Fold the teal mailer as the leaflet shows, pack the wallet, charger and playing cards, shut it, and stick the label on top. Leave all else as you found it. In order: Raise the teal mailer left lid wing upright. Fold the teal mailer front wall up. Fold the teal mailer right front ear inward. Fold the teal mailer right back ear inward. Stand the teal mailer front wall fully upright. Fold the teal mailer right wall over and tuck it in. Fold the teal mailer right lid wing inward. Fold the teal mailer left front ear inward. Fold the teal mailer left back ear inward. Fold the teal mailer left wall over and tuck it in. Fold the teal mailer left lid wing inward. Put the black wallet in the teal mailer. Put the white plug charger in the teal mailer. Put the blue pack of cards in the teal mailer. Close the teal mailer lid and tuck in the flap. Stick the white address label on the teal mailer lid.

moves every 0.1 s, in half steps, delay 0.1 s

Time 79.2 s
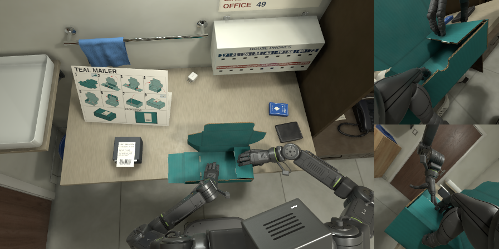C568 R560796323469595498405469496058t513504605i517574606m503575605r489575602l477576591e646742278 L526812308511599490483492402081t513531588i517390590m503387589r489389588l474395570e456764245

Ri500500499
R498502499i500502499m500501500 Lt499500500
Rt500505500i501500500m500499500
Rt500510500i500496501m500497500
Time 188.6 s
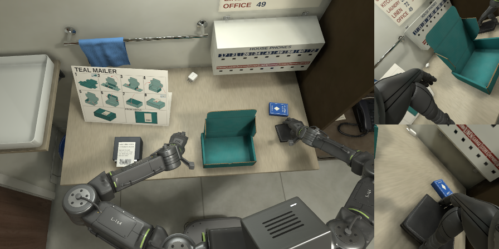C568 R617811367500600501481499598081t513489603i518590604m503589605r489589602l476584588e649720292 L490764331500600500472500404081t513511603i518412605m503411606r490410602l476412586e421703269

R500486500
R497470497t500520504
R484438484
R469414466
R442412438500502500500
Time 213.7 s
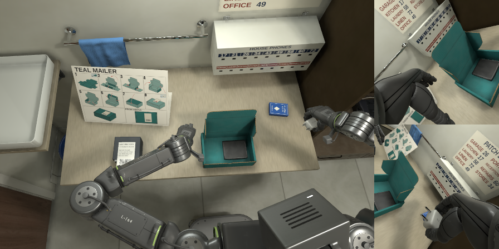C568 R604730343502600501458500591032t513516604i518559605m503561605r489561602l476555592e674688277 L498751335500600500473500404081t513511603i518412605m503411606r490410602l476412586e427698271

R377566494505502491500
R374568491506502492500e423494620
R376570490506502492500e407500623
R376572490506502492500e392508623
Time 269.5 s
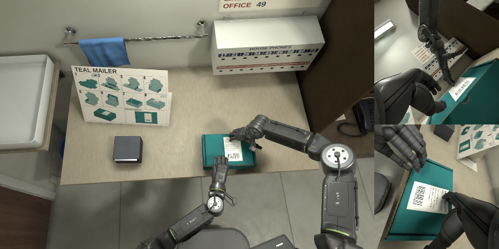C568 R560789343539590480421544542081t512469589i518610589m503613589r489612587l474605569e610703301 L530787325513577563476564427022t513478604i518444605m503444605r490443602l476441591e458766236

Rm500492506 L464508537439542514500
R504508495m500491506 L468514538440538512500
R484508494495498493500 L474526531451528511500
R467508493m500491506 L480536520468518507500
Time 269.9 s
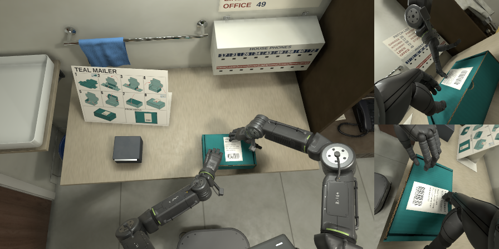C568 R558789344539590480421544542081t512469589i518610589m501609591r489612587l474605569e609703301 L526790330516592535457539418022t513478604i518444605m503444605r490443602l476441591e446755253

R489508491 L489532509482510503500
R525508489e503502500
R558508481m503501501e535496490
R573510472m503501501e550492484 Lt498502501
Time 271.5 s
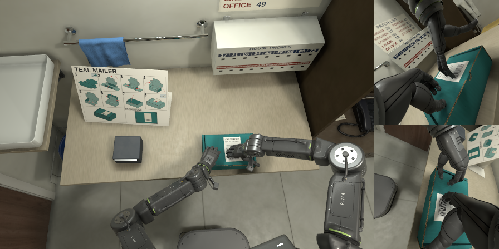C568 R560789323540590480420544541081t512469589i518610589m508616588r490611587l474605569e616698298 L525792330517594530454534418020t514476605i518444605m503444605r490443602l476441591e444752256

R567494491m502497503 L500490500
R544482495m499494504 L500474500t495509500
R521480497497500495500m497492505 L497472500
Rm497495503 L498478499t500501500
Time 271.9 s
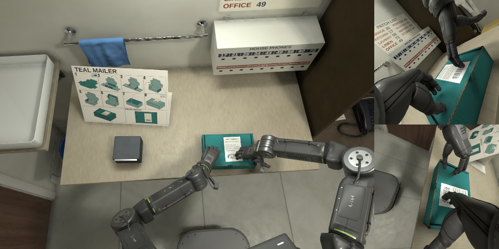C568 R567788323541589479421546540081t512469589i518610590m507611592r490611587l474605569e623697295 L525790331517594529454534418028t509484605i518444605m503444605r490443602l476441591e444751257

Rm497499500 Lt503496500
Rm497500499 Lt503495499
Rm498501499 Lt502496499
hold
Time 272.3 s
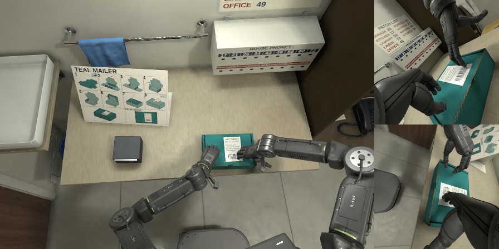C568 R567787322542588479421547540081t512469589i518610590m504610591r490611587l474605569e623696295 L525789330517594530455534418023t512479604i518444605m503444605r490443602l476441591e443751257

hold
R500498497 L500498497
R512482495 L492482488t501506500i499494500m500494500r500494500l501494500
R536452491502502501500 L479456472t501511500i499488500m500488500r500488500l501489500
R562428482503506505500 L463434454t500516500i500484500m500484500r500484500l501487501
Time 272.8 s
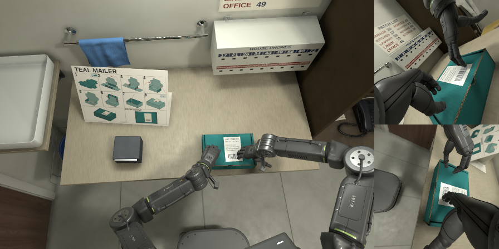C568 R568785322542588479421547540081t512469589i518610590m503611591r490611587l474605569e625695294 L524787329517594530455534418033t513484604i517438605m503438605r490437602l477435592e442750257

R587420471507512511500e609474419 L452426436t500517500i500483500m500483500r500483500l500484498e431462473
R600422461510516516500 L442428426t500518500i500483500m500483500r500483500l500486495
R608426458510520519500 L439430420t500513500i500490500m500488500r500488500
R592438462510516516500 L446442431i500494500l499495497
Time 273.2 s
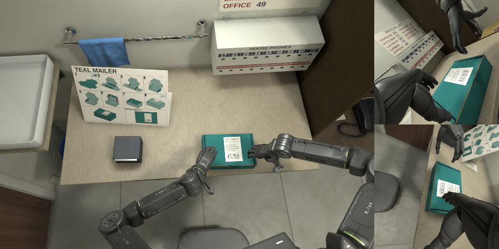C568 R582773318534592480421539547081t512469589i518610590m503611591r490611587l474605569e643691280 L516776320517594530455534418076t513505605i518416606m503417606r489416602l477419589e431744251

R562460473507512511500 L465462452l499496498
hold
hold
hold
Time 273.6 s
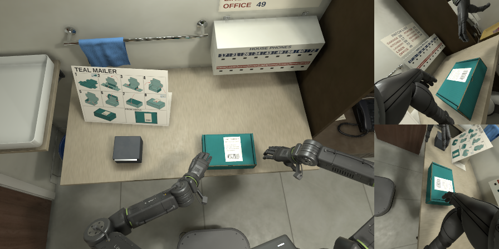C568 R590768315528594481422534552081t512469589i518610590m503611591r490611587l474605569e651691270 L512771314517594530455534418080t512507604i518414605m503415605r489414602l477417588e426740248

hold
hold
hold
hold
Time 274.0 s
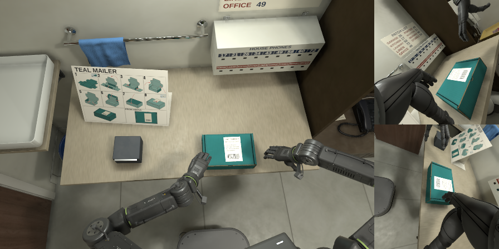C568 R590768315528594481422534553081t512469589i518610590m503611591r490611587l474605569e651691270 L512771314517594530455534418080t512507604i518414605m503415605r489414602l477417588e426740248

hold
hold
hold
hold
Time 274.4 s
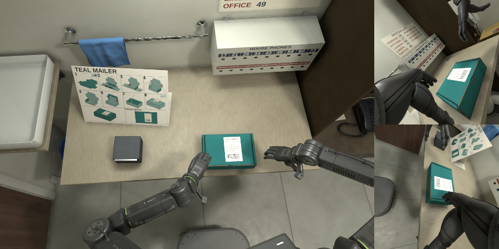C568 R590768315528594481422534552081t512469589i518610590m503611591r490611587l474605569e651691270 L512771314517594530455534418080t512507604i518414605m503415605r489414602l477417588e426740248

hold
hold
hold
hold
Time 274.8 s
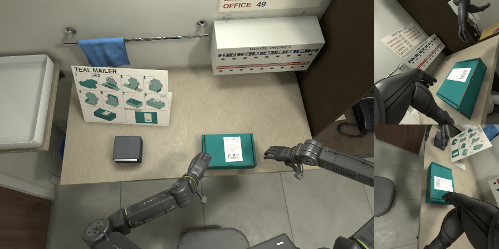C568 R590768315528594481422534552081t512469589i518610590m503611591r490611587l474605569e651691270 L512771314517594530455534418080t512507604i518414605m503415605r489414602l477417588e426740248

done
